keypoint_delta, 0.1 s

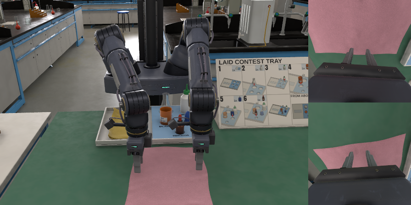R -61 566 777, 0 100 2, 10 -2 100, 38. L 135 564 782, 0 100 2, 8 -2 100, 38. Base. Camera 1404, -1 41 91, 100 2 0

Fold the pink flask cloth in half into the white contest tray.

R499515502505499496497501497 L500518493496500497503499497 B500500500
